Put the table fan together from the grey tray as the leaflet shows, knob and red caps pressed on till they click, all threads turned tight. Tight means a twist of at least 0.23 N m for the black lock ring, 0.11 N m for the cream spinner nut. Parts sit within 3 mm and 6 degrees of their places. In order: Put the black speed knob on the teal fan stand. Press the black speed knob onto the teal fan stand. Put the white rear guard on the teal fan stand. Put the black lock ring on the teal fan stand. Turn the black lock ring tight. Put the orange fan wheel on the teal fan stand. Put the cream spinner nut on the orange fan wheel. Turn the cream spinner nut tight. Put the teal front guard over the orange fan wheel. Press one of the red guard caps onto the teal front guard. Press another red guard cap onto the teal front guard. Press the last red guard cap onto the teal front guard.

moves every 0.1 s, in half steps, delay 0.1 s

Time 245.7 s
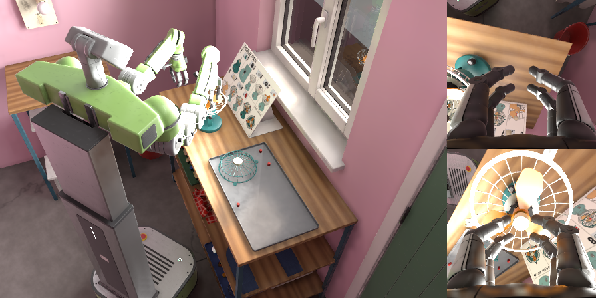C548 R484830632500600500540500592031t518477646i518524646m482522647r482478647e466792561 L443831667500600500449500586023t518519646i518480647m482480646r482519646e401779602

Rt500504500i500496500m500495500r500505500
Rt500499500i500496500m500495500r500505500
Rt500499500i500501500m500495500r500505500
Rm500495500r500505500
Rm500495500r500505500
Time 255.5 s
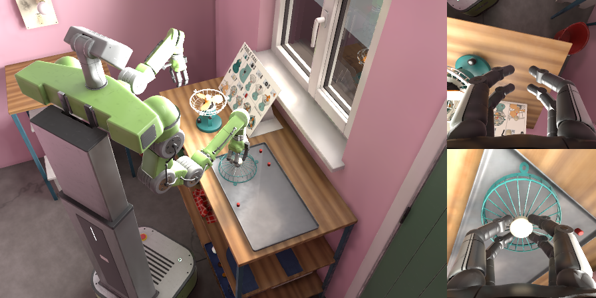C548 R515858560500600499555500584025t518478646i518519647m482520647r482478647e463815507 L443830667500600500449500586023t518519646i518480647m482480646r482519646e402779602

Rm500500499r500507499
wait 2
Ri500497499m500498500r500503499
Rt500505499i500491497m500492498r500509497
Rt500509497i500485494m500486495r500515494
Rt500511496i500482493m500483493r500519493
Ri500484494m500486495
Rr500517494
Rm500488496
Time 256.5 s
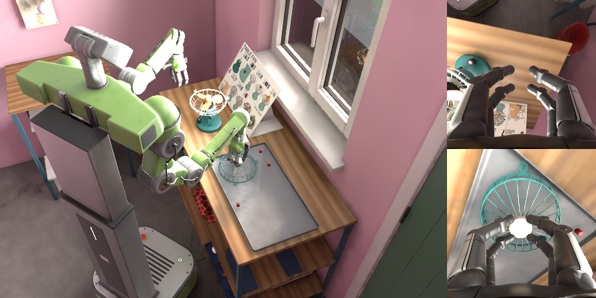C548 R515858560500600500555500584019t519481645i518516645m482516645r482480646e463815506 L443830667500600500449500586023t518519646i518480647m482480646r482519646e402779602

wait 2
R498486499
R498468499
R499446497
R498436496e507458505
R498446499
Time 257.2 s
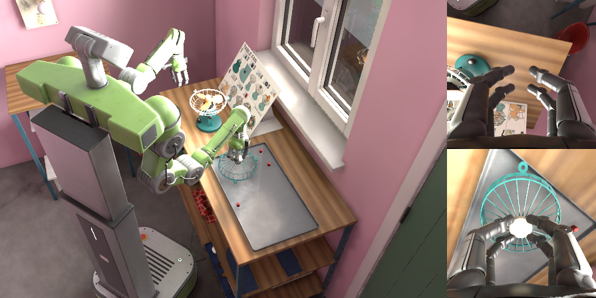C548 R515850560500600500555500584018t519481645i518515646m482516645r482481646e464809507 L443831667500600500449500586023t518519646i518480647m482480646r482519646e401778602

R498464499
R498484499500500500500
hold
hold
hold
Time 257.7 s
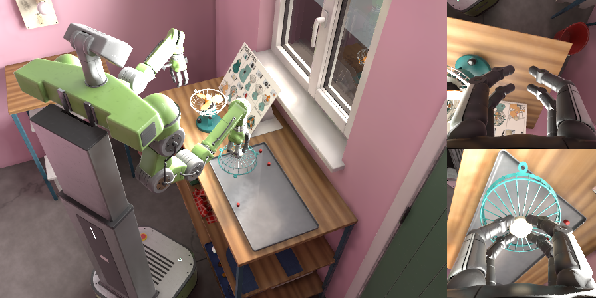C548 R515844560500600500555500584018t519481645i518515646m482516646r482481646e464806507 L443831667500600500449500586023t518519646i518480647m482480646r482519646e401778602

hold
R497490498 L497490498
R498478499e500470500 L498478499e502480504
R499464497e500454500 L498464499e502466504
R499452497e502450501 L498452496e502452501
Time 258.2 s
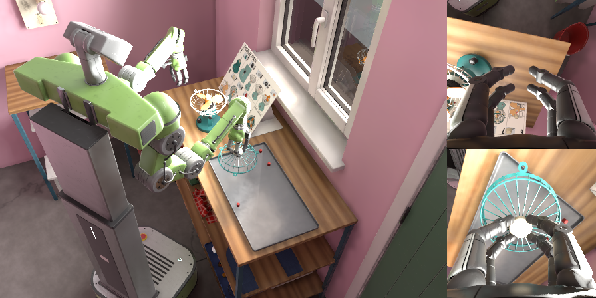C548 R515839560500600500555500584018t519481645i518515646m482516646r482481646e464800507 L443826667500600500448500586023t518519646i518480647m482480646r482519646e402774602

R497444498e503448502 L498446496e502448501
R498440499e503446502 L499440497e502446504
R498448499e503450502 L498446499e502450504
R498452499e503454502 L497454498e501452503
R498454499e503456502 L497456498e501454503
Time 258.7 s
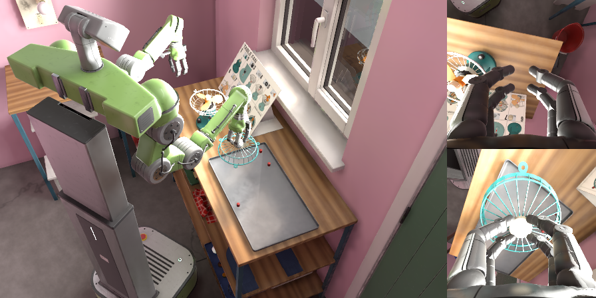C548 R515825560500600500555500584018t519481645i518515646m482516646r482481646e464786507 L443812667500600500449500586023t518519646i518480647m482480646r482519646e401760602

R499456497e503458502 L497456498e501456503
R499456497e503458502 L498456496e502456504
R498458499e503458502 L498458496e502458504
R498462499e502462501 L499462497e502460504
R497472498e502470501 L498472499e501466503
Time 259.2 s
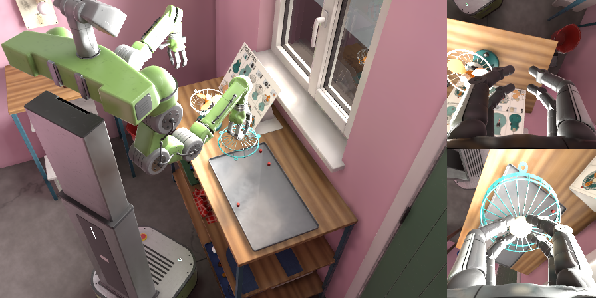C548 R515813560500600500555500584018t519481645i518515646m482516645r482481646e464775507 L443800667500600500448500586023t518519646i518480647m482480646r482519646e401748602

R498484499e502482501 L498484499e502478501
R498494499 L497494498
hold
hold
hold
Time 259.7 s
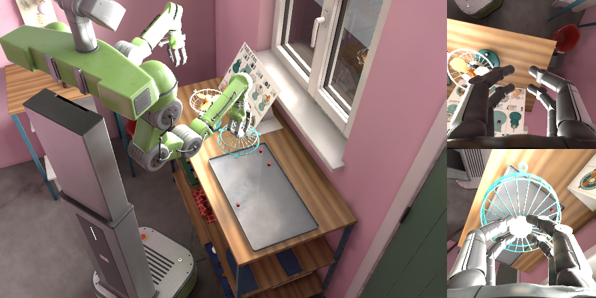C548 R515812560500600500555500584018t519481645i518515646m482516646r482481646e464773507 L443799667500600500448500586023t518519646i518480647m482480646r482519646e401746602

R491494513500488500500
R481490535500472500500e506484519
R467486562500452500500
R456482586500434500500
R448480600502424501500
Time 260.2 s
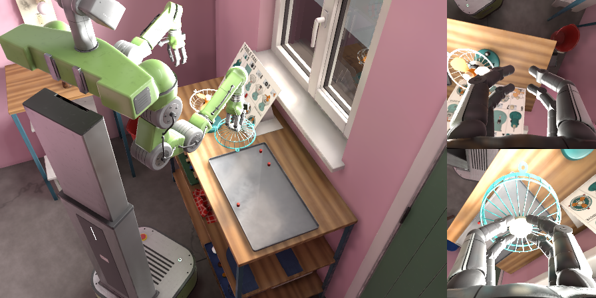C548 R510810571500600500530500595018t519481645i518515646m482516645r482481646e464770511 L443798667500600500449500586023t518519646i518480647m482480646r482519646e401745602

R447478606503420499500 L498498499
R447478606503420499500
R445478605502418501500
R445484605502416501500
R447490606503418499500e496458580 Le502500504
